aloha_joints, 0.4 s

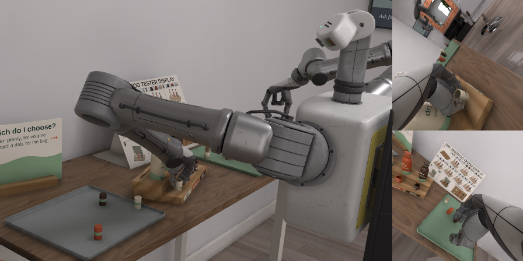R joints 59 127 -70 138 80 -36 41, 446 -502 1052, 0 0 -100, 100 1 0, 37, tips 14 24 134, 26 77 136, 7 78 136, -11 44 71. L joints 93 39 -108 115 41 -18 31, 556 -89 892, 27 -10 -96, 7 99 -8, 20, tips 16 -33 133, 26 -69 135, 7 -68 135, -11 -46 61. Torso joints 679. Base. Camera -295 1131 1497, 52 -80 -28, -82 -56 7
[1.619, 0.689, -1.880, 2.002, 0.719, -0.318, 0.541, 0.19, 0.016, -0.033, 0.133, 0.026, -0.069, 0.135, 0.007, -0.068, 0.135, -0.011, -0.046, 0.061, 1.036, 2.219, -1.227, 2.410, 1.404, -0.634, 0.710, 0.36, 0.014, 0.024, 0.134, 0.026, 0.077, 0.136, 0.007, 0.078, 0.136, -0.011, 0.044, 0.071, 0.679, 0.000, 0.000, 0.000]

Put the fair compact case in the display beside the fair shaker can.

[1.619, 0.688, -1.880, 2.001, 0.720, -0.318, 0.541, 0.22, 0.015, -0.030, 0.134, 0.026, -0.071, 0.135, 0.007, -0.070, 0.135, -0.011, -0.045, 0.062, 1.036, 2.219, -1.227, 2.409, 1.404, -0.633, 0.709, 0.36, 0.014, 0.024, 0.134, 0.026, 0.078, 0.136, 0.008, 0.078, 0.136, -0.011, 0.044, 0.071, 0.679, 0.000, 0.000, 0.000]
